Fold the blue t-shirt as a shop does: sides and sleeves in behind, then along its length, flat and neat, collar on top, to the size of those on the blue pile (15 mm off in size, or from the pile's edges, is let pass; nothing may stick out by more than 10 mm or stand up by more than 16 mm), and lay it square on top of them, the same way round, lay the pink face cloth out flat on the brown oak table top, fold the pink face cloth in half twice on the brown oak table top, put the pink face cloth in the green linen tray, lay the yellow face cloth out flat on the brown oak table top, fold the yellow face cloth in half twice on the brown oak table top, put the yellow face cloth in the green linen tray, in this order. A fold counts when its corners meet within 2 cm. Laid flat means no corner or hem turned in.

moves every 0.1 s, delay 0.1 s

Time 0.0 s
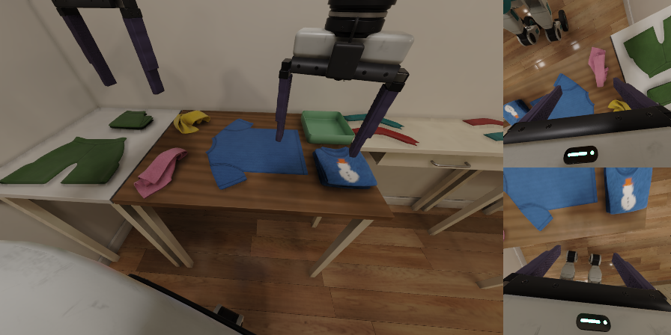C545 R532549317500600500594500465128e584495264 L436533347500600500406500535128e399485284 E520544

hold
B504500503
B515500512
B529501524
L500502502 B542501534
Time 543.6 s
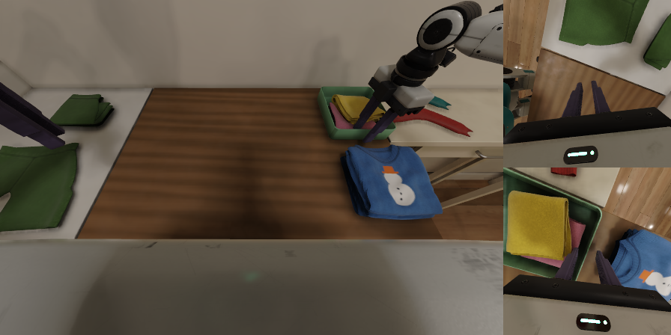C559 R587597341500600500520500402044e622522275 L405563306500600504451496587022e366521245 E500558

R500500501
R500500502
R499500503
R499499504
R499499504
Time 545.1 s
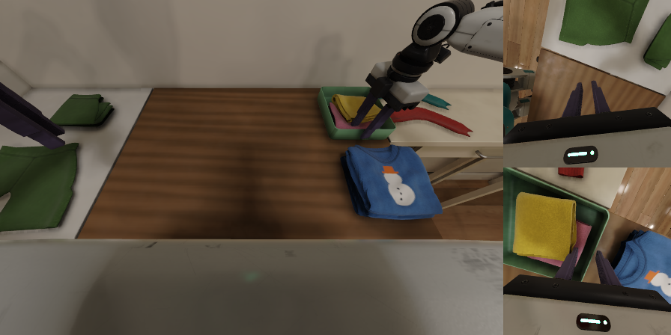C559 R586596345500600500520500402044e620522278 L405563306500600504451496587022e366521245 E500558

R501497493
R502493494
R501489497
R500486499
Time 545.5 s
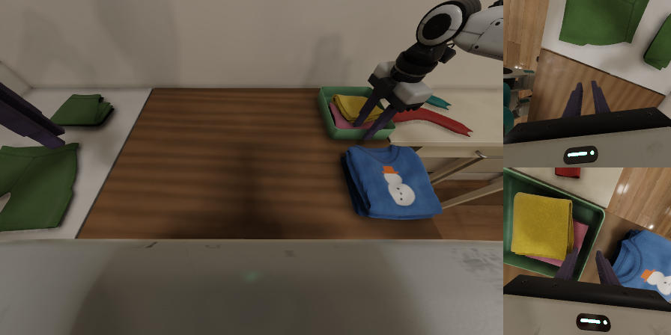C559 R587595343500600500520500402044e622522276 L405563306500600504451496587022e366521245 E500558

R500484499e498491501
R500484500
R500485500
R500486500
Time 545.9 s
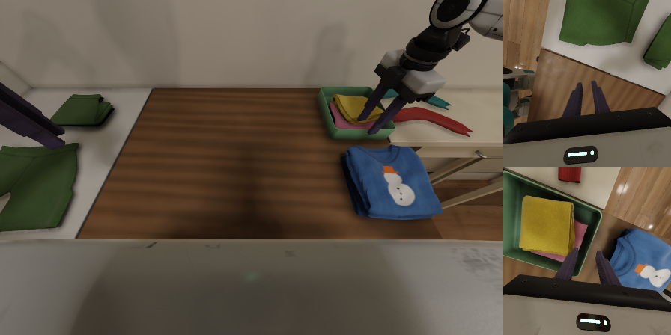C559 R587588342500600500520500402044e622519276 L405563306500600504451496587022e366521245 E500558

R500486500
R500486500
R499487500
R500488500
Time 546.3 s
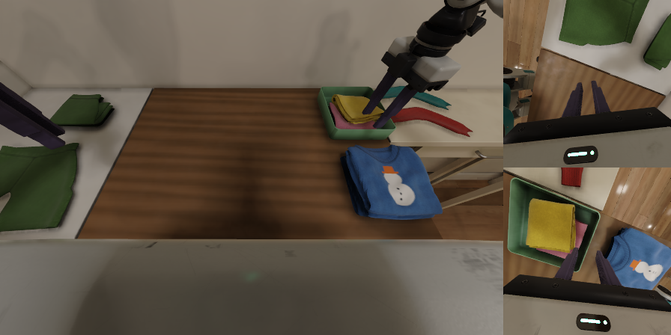C559 R587582342500600500520500402044e621517276 L405563306500600504451496587022e366521245 E500558

R500490500
R500494500
hold
hold
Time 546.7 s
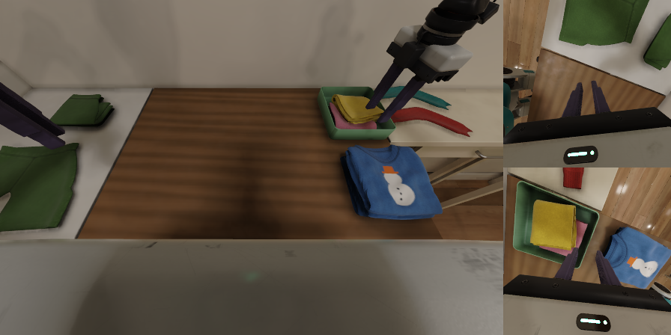C559 R587578342500600500520500402044e621516276 L405563306500600504451496587022e366521245 E500558

hold
R500492496500499500508 L500500500500500500515
R499483492500499500518 L500500500500500500530
R499478490500498500500
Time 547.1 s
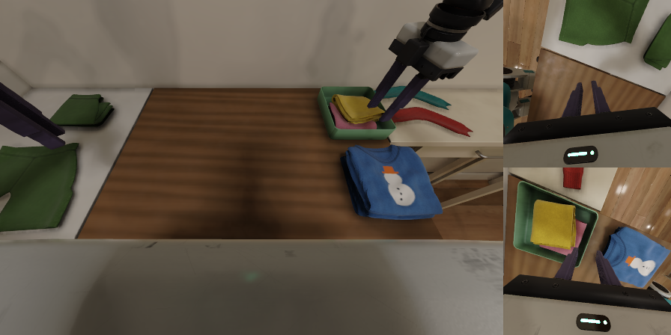C559 R586575341500600500521500402044e621515275 L405563306500600504451496587022e366521245 E500558

R499478488500498500521 L500500500500500500540
R498479485499498500500 L500500500500500500540
R497480483499498500511e504492491 L500500500500500500540
R496481481500497500500e505491489 L500500500500500500540
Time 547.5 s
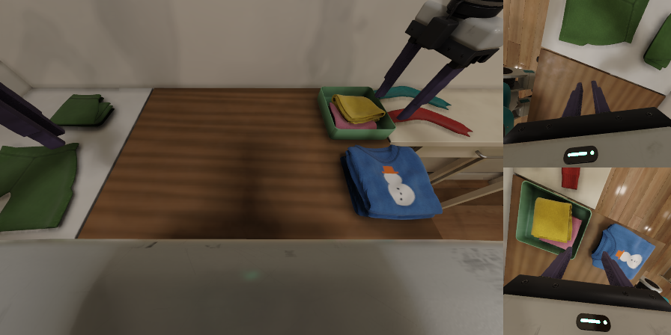C559 R586566335500600500524500403083e623513272 L405563306500600504451496587023e366521245 E500558

R496481478500497500512 L500500500500500500540
R496483476499498500500 L500500500500500500540
R494485474499498500512 L500500500500500500540
R494487474500497500500 L500500500500500500540
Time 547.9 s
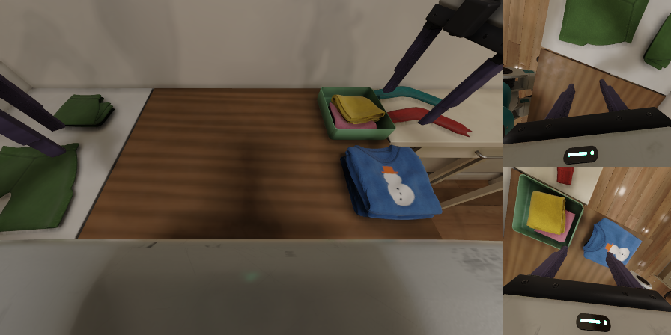C559 R584558325500600500528500404106e625510267 L405563306500600504451496587062e366521245 E500558

R494490473500497500511 L500500500500500500540
R495493473499498500500 L500500500500500500540
R495494474499498500509 L500500500500500500526
R495495475499498500500
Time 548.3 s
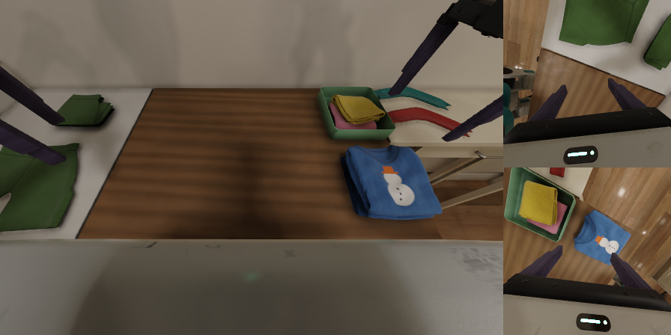C559 R581554313500600500531500405127e629510261 L405563306500600504451496587113e366521245 E500558

R495496475499498500500
R496498477
R496499480
R497500488
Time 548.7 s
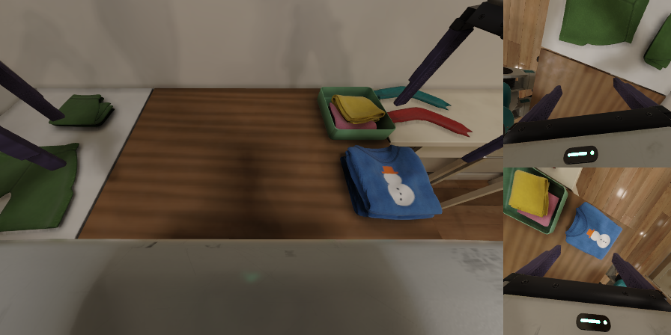C559 R579552303501600500534500406128e631512257 L405563306500600504451496587128e366521245 E500558

R499500496
hold
hold
hold
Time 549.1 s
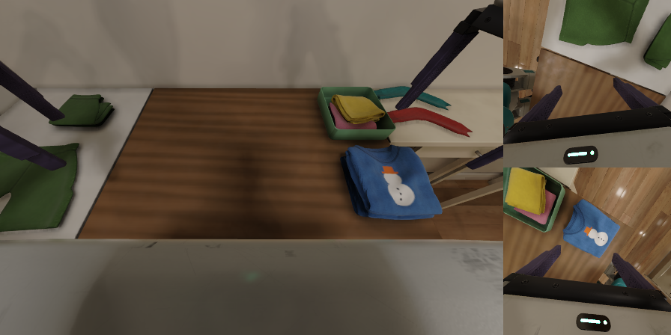C559 R579552301501600500534500406128e632512255 L405563306500600504451496587128e366521245 E500558

hold
hold
hold
hold
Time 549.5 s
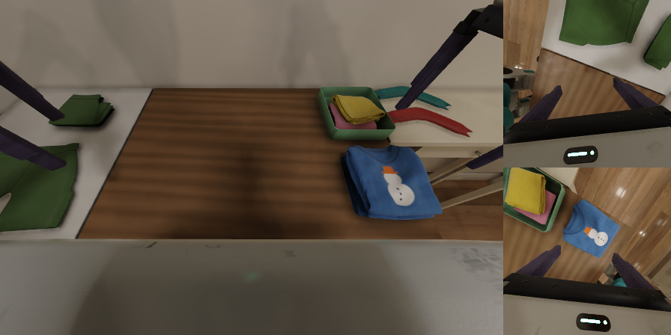C559 R579552301501600500534499406128e632512255 L405563306500600504451496587128e366521245 E500558

hold
hold
